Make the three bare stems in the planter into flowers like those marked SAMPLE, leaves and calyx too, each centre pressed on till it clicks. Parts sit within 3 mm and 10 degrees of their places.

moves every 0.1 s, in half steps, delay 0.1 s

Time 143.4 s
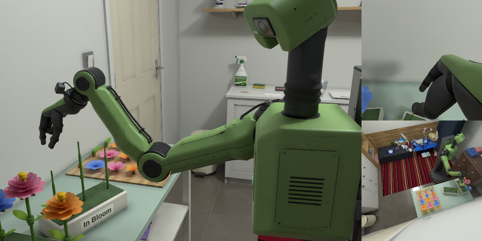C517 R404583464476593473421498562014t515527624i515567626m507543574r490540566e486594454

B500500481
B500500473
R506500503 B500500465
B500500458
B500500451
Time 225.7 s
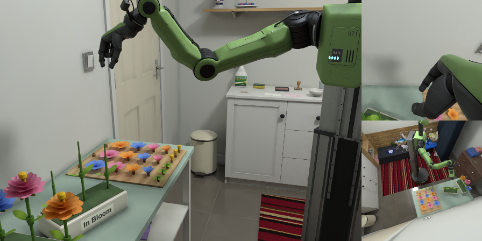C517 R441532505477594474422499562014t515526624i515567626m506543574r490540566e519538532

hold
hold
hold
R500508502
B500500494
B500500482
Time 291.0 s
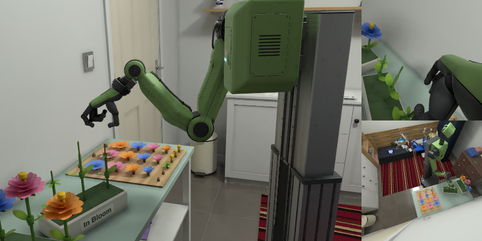C517 R433586496494599490401493490026t516518606i516576608m506543574r490540566e516588510

B500500553
B500500560
R504500498 B500500566
B500500572
B500500576
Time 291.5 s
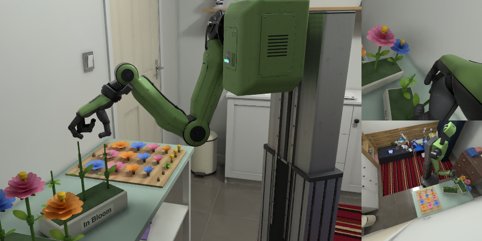C517 R432586468496599489405493470026t516518606i516576608m506543574r490540566e511588498

B500500581
B500500584
B500501586
B499501588
R507506489 B498501592
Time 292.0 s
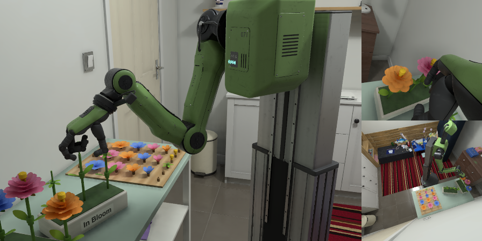C517 R440585432500599488417493444026t516518606i516576608m506543574r490540566e507588481

R520504465502500502500 B499501590
B501501588
R555494459 B501501586
B500501582
B499501578
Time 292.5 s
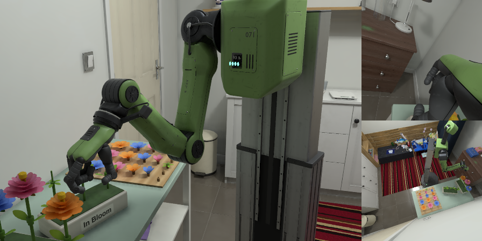C517 R460586395504599489440493421026t516518606i516576608m506543574r490540566e510588462

B499501573
B500501569
R539508457 B500501562
B500501555
B500501548
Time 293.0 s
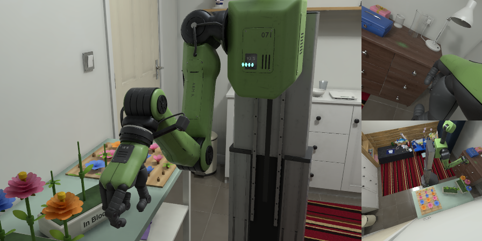C517 R482587370507599490461494408026t516518606i516576608m506543574r490540566e515587447

B499501540
R545500486 B499501532
B499501524
B500501515
R549498492 B499501506
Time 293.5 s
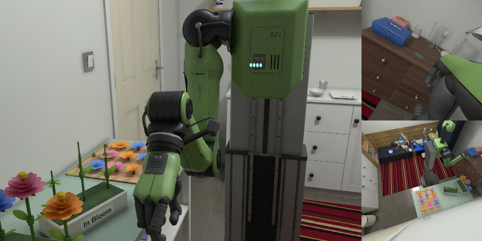C517 R496586362508599491472493404026t516518606i516576608m506543574r490540566e519587442

B491501501
B476501500
B460501504
B449500511
B442500512
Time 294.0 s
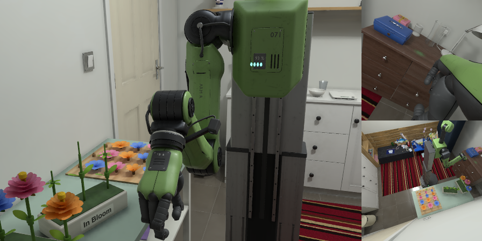C517 R496587371508599491471494405026t516518606i516576608m506543574r490540566e520587451

B441499511
B448499510
B460499509
B475499507
B490499505
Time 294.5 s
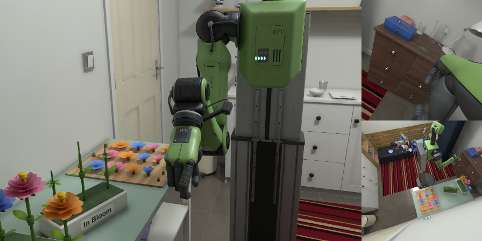C517 R506585399507599490472492404026t516518606i516576608m506543574r490540566e529587478

B499499496
B502499481
B501499466
R548496494500502502500 B500499455
B500499447
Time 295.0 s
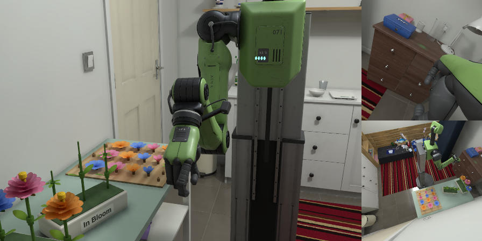C517 R501586402507599490467493406026t516518606i516576608m506543574r490540566e527587481

B500499439
R548500482 B500499432
B500499426
B500499422
B500499418
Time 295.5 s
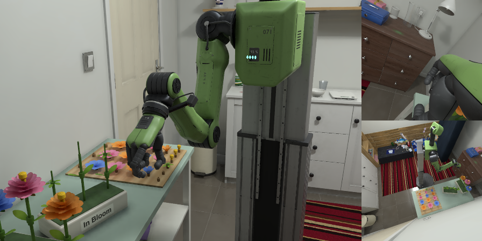C517 R476586424504599489446493416026t516518606i516576608m506543574r490540566e520587495

R543500474 B500499416
B500499411
B500499415
B500499418
B500499423
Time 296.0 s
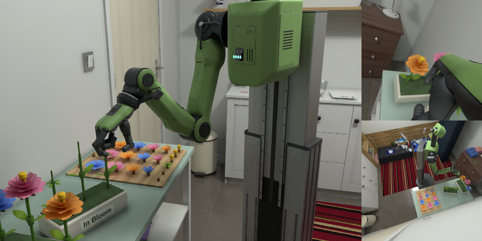C517 R453586458501599488424493436026t516518606i516576608m506543574r490540566e518588515

B500499429
B500499438
B500499446
B500499455
B500499465
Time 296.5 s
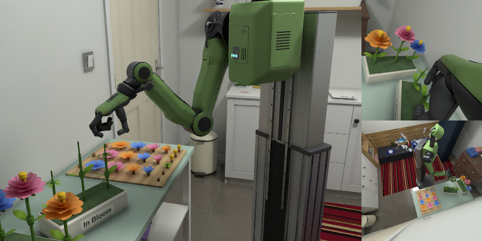C517 R446586483498599489411493455026t516518606i516576608m506543574r490540566e519588528

B500499476
R493506511 B500499487
hold
hold
hold
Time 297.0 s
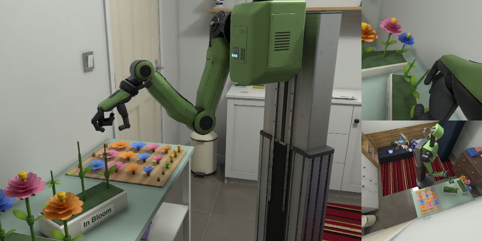C517 R444586491497599489408493461026t516518606i516576608m506543574r490540566e520588530

R502500502
hold
hold
hold
hold
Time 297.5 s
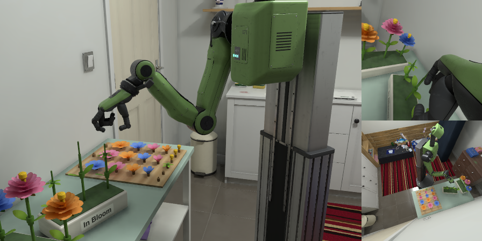C517 R444586491497599489408493461026t516518606i516576608m506543574r490540566e520588530

hold
hold
R503502512502502502500t500499500i500501500 B500500500
R507506521502504502500
R507510539504510501500
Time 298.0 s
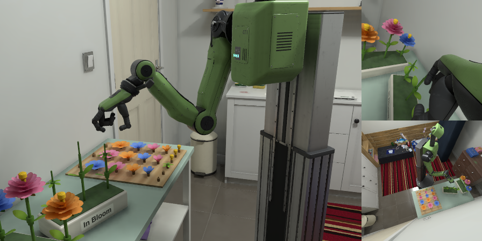C517 R445586492497599490408493461027t516518606i516576608m506543574r490540566e520589532

R505512556506514499500
R506514578510518499500
R507514592510522499500
R511512601512526501500
R513506607512528502500
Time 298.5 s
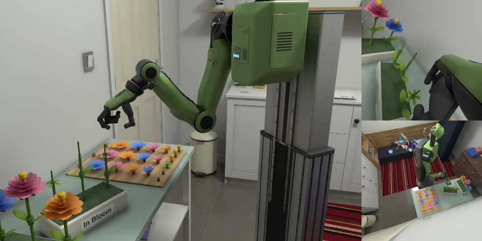C517 R446589509496600497403495475027t516518606i516577608m506543574r490540566e521590550

R516500611515528504500
R516496611515526506500
R517494607515524508500
R517496601515520508500
R511510585515512508500
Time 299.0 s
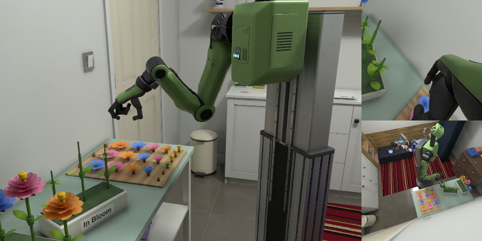C517 R450588535492599510400492497027t516518606i516577608m506543574r490540566e523585578

R505528570513502508500
R500544552511496505500
R499552538506492503500
R499556528504488503500
R503556526504488501500
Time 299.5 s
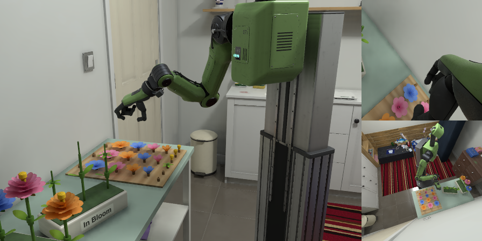C517 R450597549487597519401487495027t516518606i516577608m506543574r490540566e531577596

R509556527504488501500
R513556527502488502500
R520558528502486502500
R524558527502486500500
R530560527502486500500
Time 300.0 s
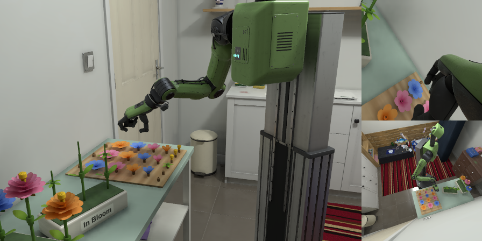C517 R451610555484597520402487485027t516518606i516577608m506543574r490540566e537572605

R536560528502486500500
R542558531500486498500
R548556532500486498500
R555554534500484498500
R561550537498484496500
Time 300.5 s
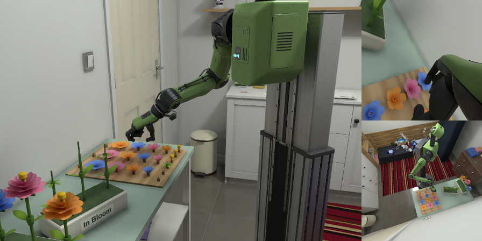C517 R457624563484597518405490470027t516518606i516577608m506543574r490540566e543561615

R567546540498484496500
R572540541497484494500
R574534543495484493500
R574528547495484493500
R572522547495484491500
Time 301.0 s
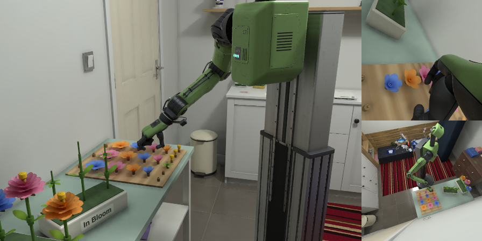C517 R468636570487598513410494457027t516518606i516577608m506543574r490540566e547553621

R570516546495486491500
R563508540495488493500
R555502536495490493500
R542496529497492494500
R533492524498494496500
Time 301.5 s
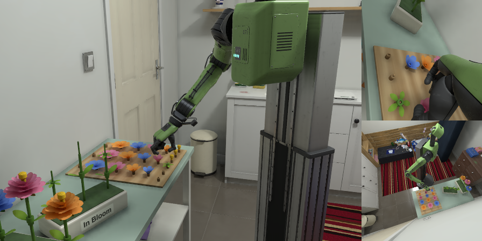C517 R479642577493599509415498447027t516518606i516577608m506543574r490540566e548546624

hold
R518488514
hold
hold
R513490510500504502500
R513494510500506502500
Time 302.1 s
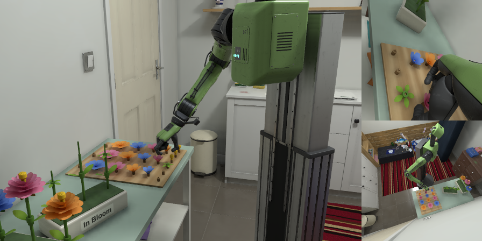C517 R482643579495600507416500445027t516518606i516577608m506543574r490540566e548545625

R513500510502510504500
R515504508502512504500
R517508504502512504500
R518508502502512504500
R520508498502512502500
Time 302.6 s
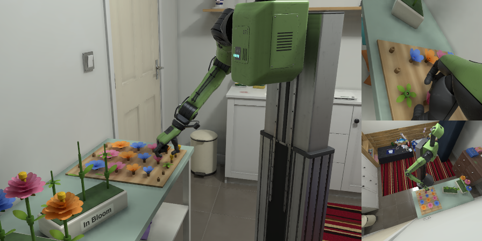C517 R482647578494599510412499453027t516518606i516577608m506543574r490540566e554553620

R522508497502512502500
R520510502502508502500
R521510505500506502500
R521510507500506502500
R523510505500506502500
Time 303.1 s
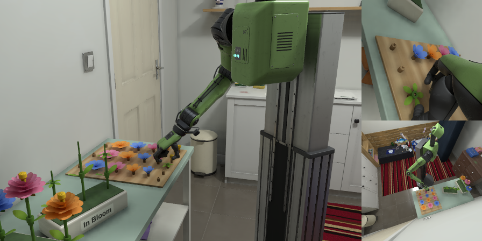C517 R482652576494599511408499460027t516518606i516577608m506543574r490540566e558560615

R523512505500506502500
R521510503500506502500
hold
hold
R521494505
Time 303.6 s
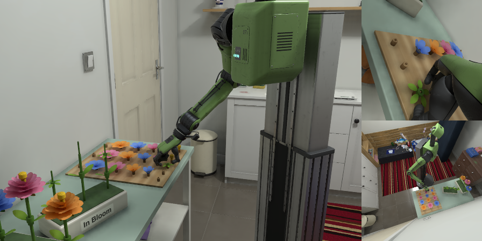C517 R482655576495599511407499463027t516518606i516577608m506543574r490540566e560563612

Rt500505500i500495500
hold
Ri501495500
Ri501496500
Ri500498500
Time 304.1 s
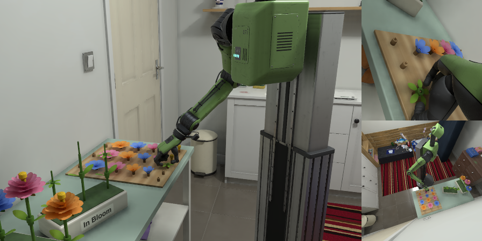C517 R482655576495599511407499463020t516522606i517571608m506543574r490540566e559563612

Rt500499500
Rt500500499i500497499m500500499
Rt501502500i500499500m500501500
Ri500498500m500500499
Ri500501501m500500501
Rt499500500i500499500
Rt500502499i501497499m500500499r500500499
Rt500503500i500498500m499500500r500500501
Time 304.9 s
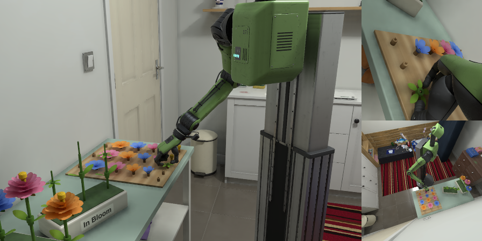C517 R482655576495599511407499463016t517524606i517568608m506544574r490540566e559563612

Rt500502500i500498500m500500499r501500500
Ri500500501m500500501r500500501
Rt500501500i500498500r500500499
Rt501503499i501496499m500500497r500500497
hold
